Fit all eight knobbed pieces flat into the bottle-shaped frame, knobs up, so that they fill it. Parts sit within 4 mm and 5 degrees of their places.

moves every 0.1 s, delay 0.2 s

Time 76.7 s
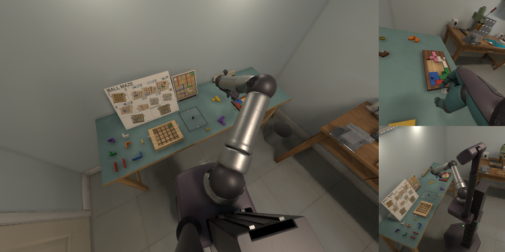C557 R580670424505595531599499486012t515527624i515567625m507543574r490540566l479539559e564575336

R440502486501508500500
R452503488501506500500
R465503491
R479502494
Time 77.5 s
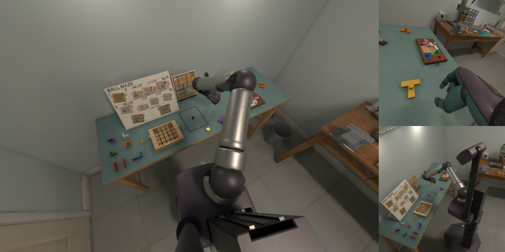C557 R546672417510594533595500469012t515527624i515567625m507543574r490540566l479539559e548574342

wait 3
R501499499
hold
hold
B501498500
B502493500
R501500500 B504485500
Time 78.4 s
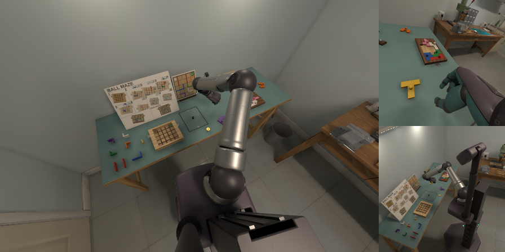C557 R546672417510594533595500469012t515527624i515567625m507543574r490540566l479539559e548574342

B506476500
B508468500
B510461500
B511455500
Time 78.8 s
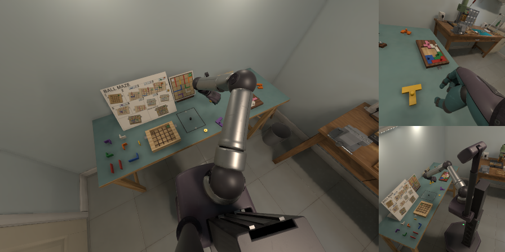C557 R547672417510594533595500469012t515527624i515567625m507543574r490540566l479539559e547574341

B513450500
B514445499
B516440499
B517435500
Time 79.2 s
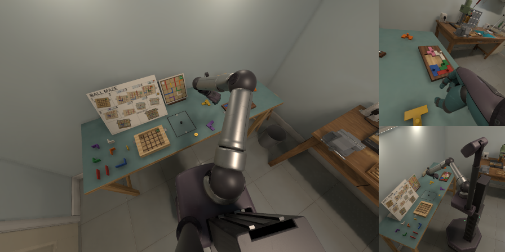C557 R547672417510594533595500469012t515527624i515567625m507543574r490540566l479539559e549575342

B517432500
B517431500
B518431500
B518430500
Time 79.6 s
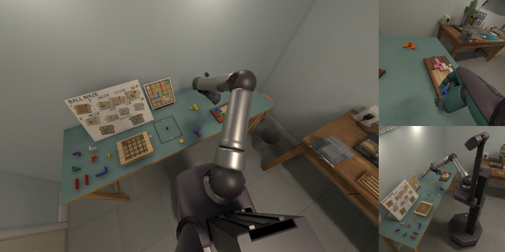C557 R547672417510594533595500469012t515527624i515567625m507543574r490540566l479539559e549575342

B518431499
B517433499
B517436500
B516439500
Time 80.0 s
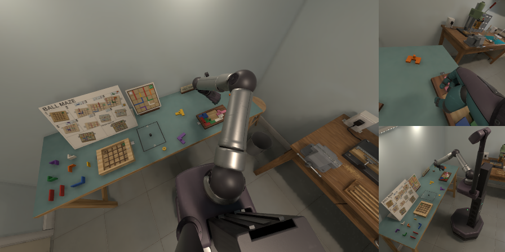C557 R547672417510594533595500469012t515527624i515567625m507543574r490540566l479539559e548575342

B515444500
B513450500
B511456500
B510462500
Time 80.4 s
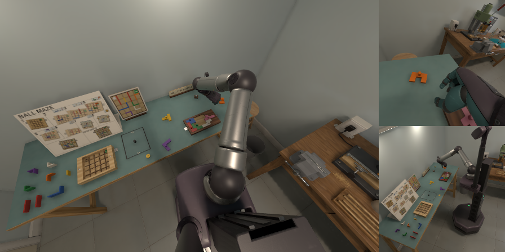C557 R546672417510594533595501469012t515527624i515567625m507543574r490540566l479539559e545575340

B508469500
B506476500
B504484499
B502492500
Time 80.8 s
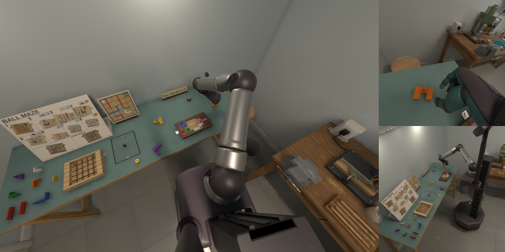C557 R546672417510594533595501469012t515527624i515567625m507543574r490540566l479539559e547574341

hold
hold
hold
hold
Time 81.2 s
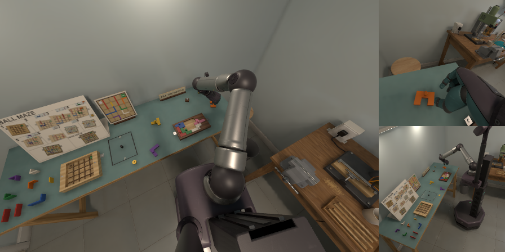C557 R546672417510594533595501469012t515527624i515567625m507543574r490540566l479539559e548574342

R506510507
R510520515
R513531520
R511534520
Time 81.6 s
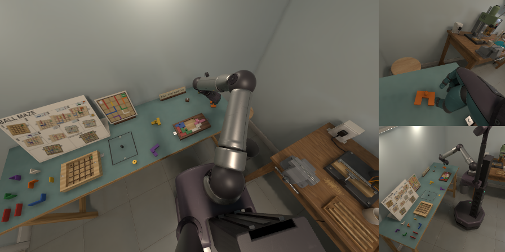C557 R547673418510594533595500469012t515527624i515567625m507543574r490540566l479539559e548575342

R508532515
R505525510
R503515505
hold
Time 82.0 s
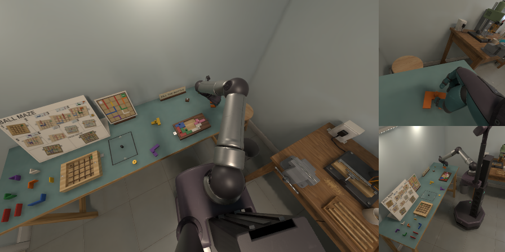C557 R551685425510594533595500469012t515527624i515567625m507543574r490540566l479539559e547586346

hold
Rt501506500i500497500
hold
Rt500505500i500497500
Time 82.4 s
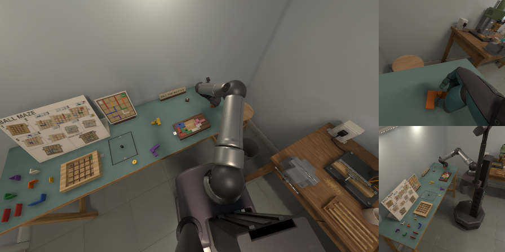C557 R551688426510594533595500469012t515528624i515567625m507543574r490540566l479539559e547590348

Rt500504500i500496500
Rt500504500
Rt500504500i500496500
Rt500505500i501496500
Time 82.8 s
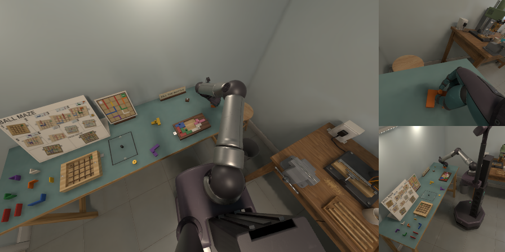C557 R551688426510594533595500469003t515534624i515562625m507543574r490540566l479539559e547590348

Rt500502499i500498499
Rt501506498i501494498m500501498r500500498l500500499
Rt501507497m500500497r500500497l500500497
Rt500507498i501494499m500500497
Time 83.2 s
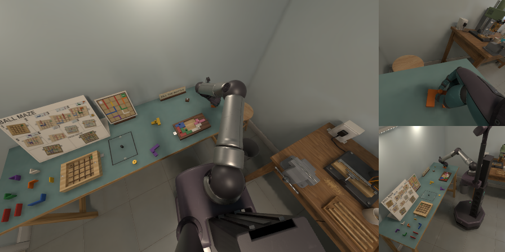C557 R551688426510594533595500469001t515536625i516561625m507543574r490540566l479539559e547590348

Ri501494498m500500497r500500497l500500498
Ri501493498m500500497r500500497l500500498
Rm500500497l500501498
Rt501507498m500500497r500500497l500501498
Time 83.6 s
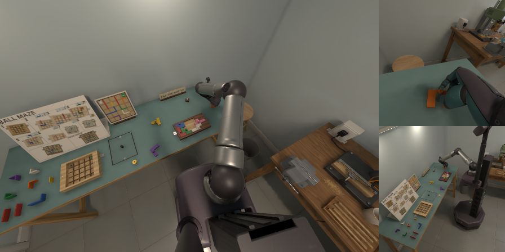C557 R551688426510594533595500469000t515537624i516560625m507544570r491540563l479539556e547590348

hold
Rm500500497r499501498l500501498
hold
hold
R499499499m500501499r500501499
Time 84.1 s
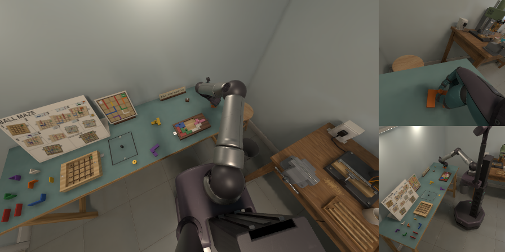C557 R551688426510594533595500469000t515537624i516560625m507544565r490541559l478541553e547590348

hold
hold
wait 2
R500488499
R499475498500499500500
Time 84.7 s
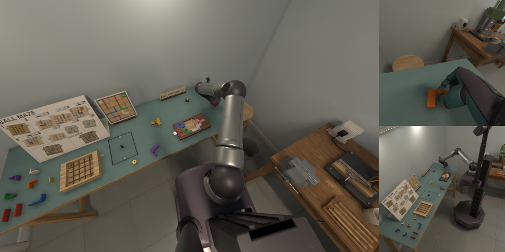C557 R551688426510594533595500469001t515537624i516560625m507545564r490542558l478541552e547590348

R494461493500492500500
R487457486500484500500
R479464478500475500500
R473476473500469500500
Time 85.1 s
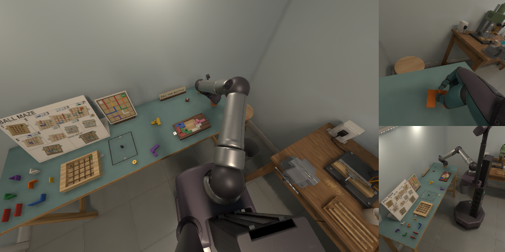C557 R550681425509594533596501472001t515537624i516560625m507545564r490542558l478541552e548585346

R470488471499466500500
R471495472500465500500
R473498473500464500500
R474499474500464500500
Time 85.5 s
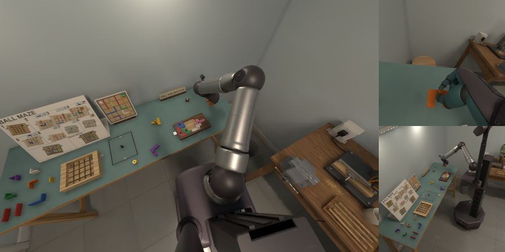C557 R540671416496594534599500510001t515537624i516560625m507545564r490542558l478541552e551568338

R474499475500465500500
R475499476500465500500e512484483
R475499477500465500500e514488484
R475499477500465500500e516490485
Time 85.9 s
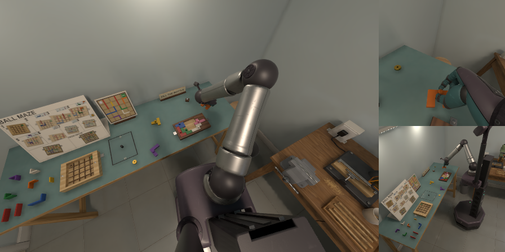C557 R530671408483594530586500551001t515537624i516560625m507545564r490542558l478541552e554559331

R474500477500464500500t502507498r500501499
R474500476500465500500
R473500476500465500500
R472499475500465501500
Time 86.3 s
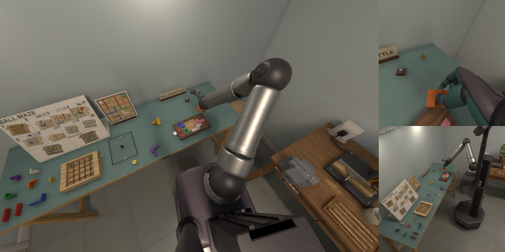C557 R521671400473594520557499582001t516537624i516560625m507545564r490542557l478541552e559555325

R470500473500464501500e522505492
R468503472500465500500e522510496
R468512472500468500500
R470520475500473500500
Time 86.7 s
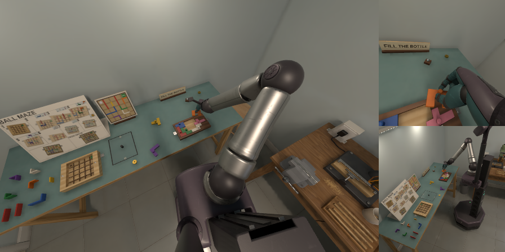C557 R510671390467594506517500598001t516537624i516560625m507545564r490542557l478541552e565555322

R480526482500483501500
R490526491500492501500
R498518497
R500509499
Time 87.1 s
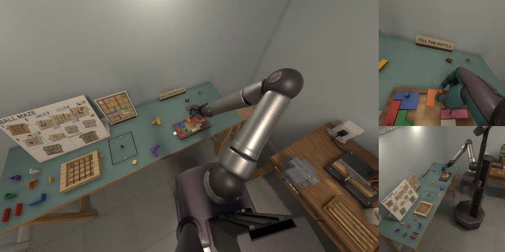C557 R501678382467594496488500599001t516537624i516560625m507545564r490542557l478541552e571562324

hold
hold
hold
R500500500501498499500
R500501500502496499500
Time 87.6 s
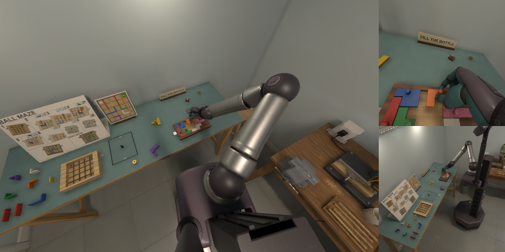C557 R501682382466594496487500599001t516537624i516560625m507545564r490542557l478541552e574568327

R499501499502496499500
R500501499502497499500
R500502499
R500504499
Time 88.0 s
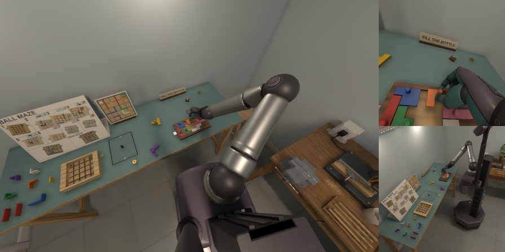C557 R501682382467594497484498599001t516537624i516560625m507545564r490542557l478541552e574568327

R500505500
R500505500
R500504499
hold
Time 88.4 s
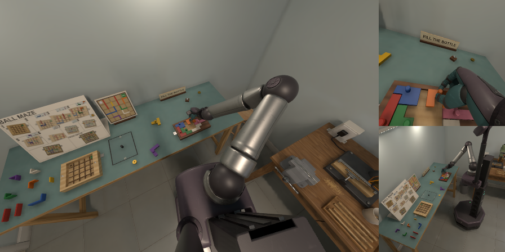C557 R501684382468595497483497598001t516537624i516560625m507545564r490542557l478541552e575570327

hold
hold
R501500500500500501500
R503501502
hold
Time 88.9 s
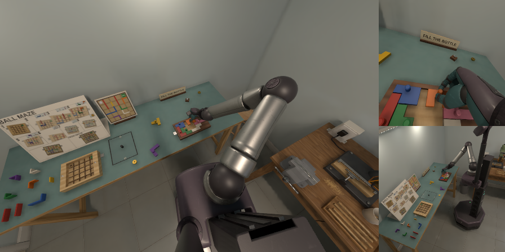C557 R501685382468595497483497598001t516537624i516560625m507545564r490542557l478541552e575571328

R502501501
R501502500500501500500
R501502500t500505499i500495499
Rt500502500i500498500
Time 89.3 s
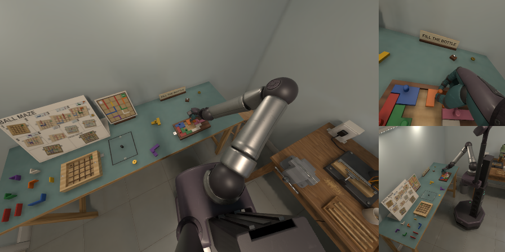C557 R502685383467594497483497598001t516537624i516560625m507545564r490542557l478541552e576572328

Rt500499500i500501500
Rt500497500i500503500
Rt500496500i500504500
R500500499
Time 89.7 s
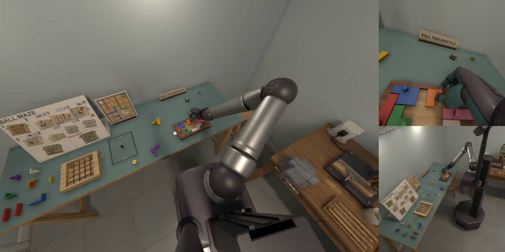C557 R502686383467594497484497599002t516536625i516561626m507545564r490542557l478541552e577573328

Rt500496500i500500499m500500502r500500502l500500502
Rt499497500i499499500m500501504r500499504l501498503
Rm499500505r500499503l501498503
Rm499499507r500500502l500500502
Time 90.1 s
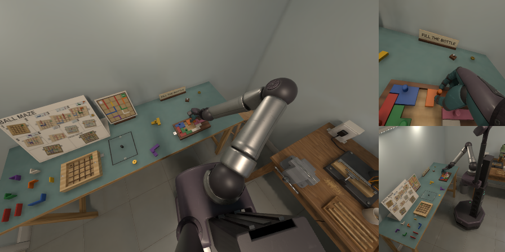C557 R502686383467594497484497599008t516531625i516564625m507545565r490542558l478541553e577573328

Rm500498505r500500502l500500502
Ri500500499m500499504
Rm500500502r500500502l500500502
Ri500501500r500500502l500500502
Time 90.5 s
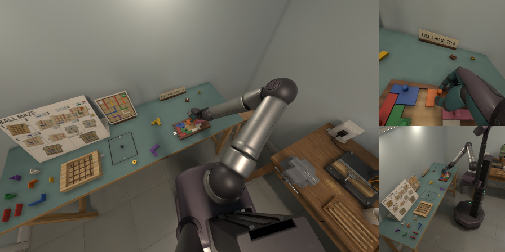C557 R502686383467594497484497599009t515530625i515564625m506543573r490541562l479540557e577573328

Rr500500502
hold
R500497499t500497499i500502500r500499501l501500501
R500487499r500499501
R496474499500498500500t500498500r500499501
R482463500500495500500
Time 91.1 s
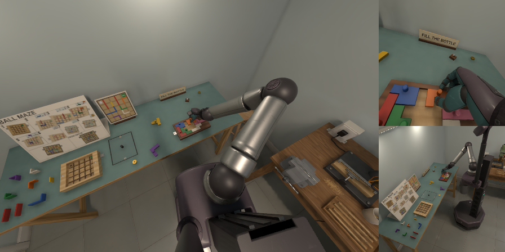C557 R502686383467594497484497599011t515528624i515566625m506543574r490541565l479540559e577573328

R464461500500490500500
R444470501499485500500
R432481501499482500500
R425491501499479500500
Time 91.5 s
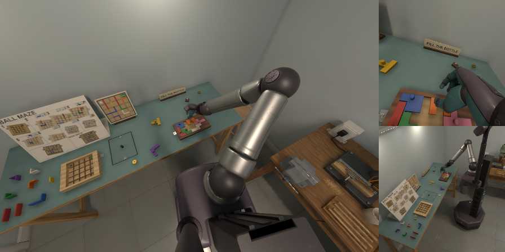C557 R494674383467594495476497597013t515527625i515566625m506543574r490540566l479540559e569562326

R423496501499478500500
R423500501499478500500
R425502501500480499500
R433507500500483499500
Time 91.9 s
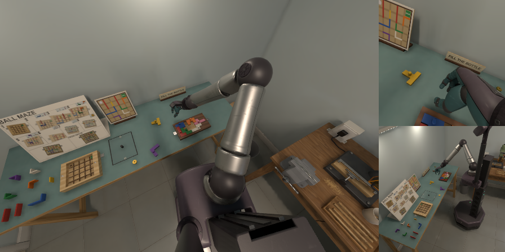C557 R469671384470594485453499588013t515527625i515566625m506543574r490540566l479540559e549558331

R442511500500486500500
R457515500500490500500
R470516500500494501500
R485512499500497500500
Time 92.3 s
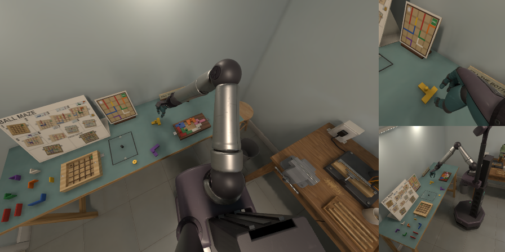C557 R446674384475594479436500577013t515527625i515566625m506543574r490540566l479540559e530562337

hold
hold
R501499500
hold
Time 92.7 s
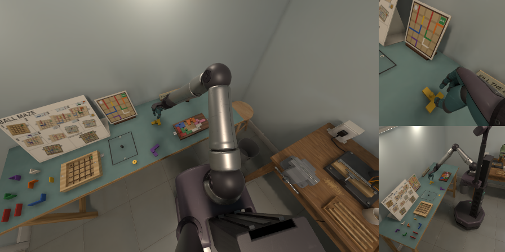C557 R440678384476594477433501574013t515527625i515566625m506543574r490540566l479540559e524567340

R500500499
R498506496
R494513494
R493519492
R493521493501501501500
R495518494
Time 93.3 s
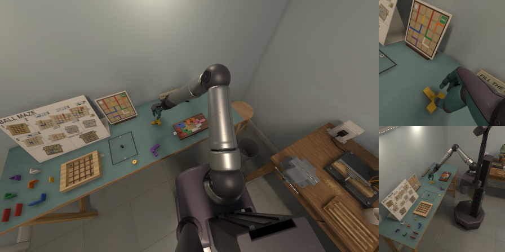C557 R439680383476594477433500574013t515527625i515566625m506543574r490540566l479540559e523569341

R497514495
R498508497500500500500
hold
hold
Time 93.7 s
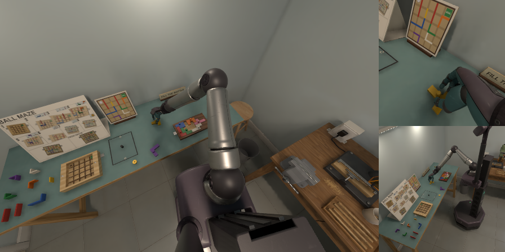C557 R437687381475594478433500575013t515527625i515566625m506543574r490540566l479540559e523574343

Rt500506500i500496500
hold
Rt500506500i500495500
Rt500505500i500495500
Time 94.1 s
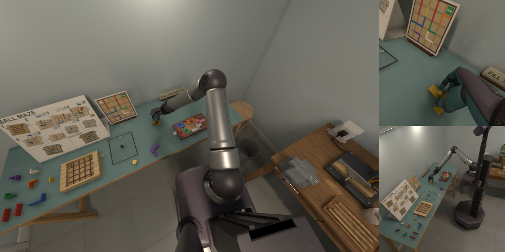C557 R436688381475594478433500575011t515528625i515566625m506543574r490540566l479540559e522575344

Rt500505500i501495500
Rt500505500i501495500
Rt500503499i500497499
Rt501507497i501493497m500500497r500500498l500500498
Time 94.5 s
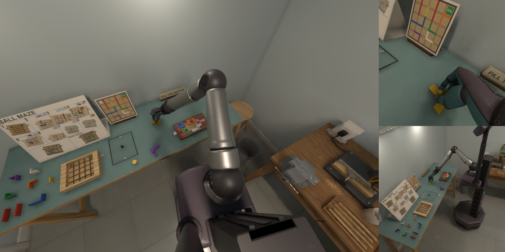C557 R436688381475594478433500575002t515535625i516560626m506543574r490540566l479540559e522575344

Rr500500497
Rt500509498i501492498m500500497r500500497l500500497
Rt500509498m500500497r500500497
Rm500500497r500500497l500500498
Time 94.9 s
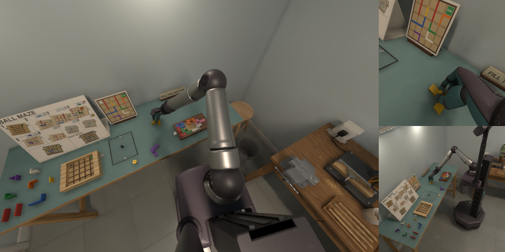C557 R436688381475594478433500575001t515535624i516559625m506544572r490540564l479540558e522575344

Rm500500497r500500497l500501498
hold
R501497499t501508497m500500497r500501498l500501498
R501488499
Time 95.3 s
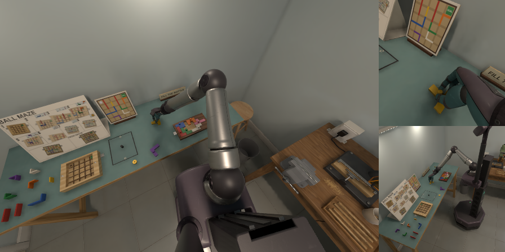C557 R436688381475594478433500575001t515536625i516559626m506544568r490540560l479540555e522575344

R503477499500501500500
R510463498500507500500m500501499r499501499l500500499
R519456497500514500500
R533462494500522500500
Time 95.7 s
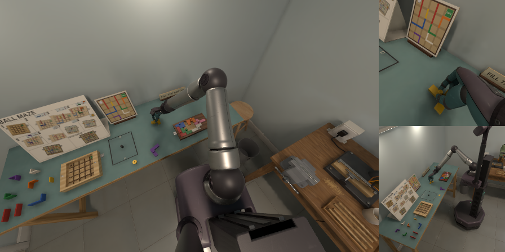C557 R437685381475594478433500575001t515536624i516559626m507544566r491541558l478541553e522572342

R543475492500528500500e516463474
R549488491500532500500e517473480
R548495492500534500500e513480484
R546499492500534499500e506484486
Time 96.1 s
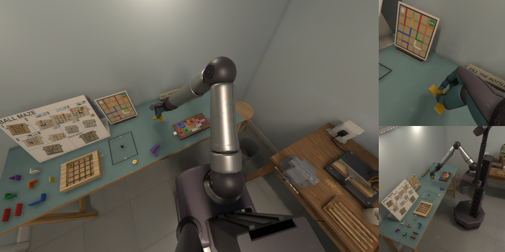C557 R445672380471594484452500588001t515536624i516559626m507545565r490542558l478541553e525557333

R543500492500534499500e501487487
R542500492500534499500e497488488
R541499492500534500500e494489489
R541500492500534500500e493491491
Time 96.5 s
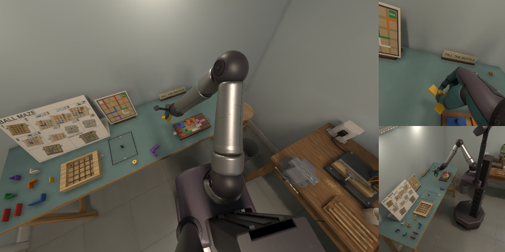C557 R461671378467594497491500600001t515536624i516559626m507545565r490542558l478541553e529551328

R543500492500534500500
R546502491500534499500
R548505491500533499500
R545513492500528500500t502508498r500501499
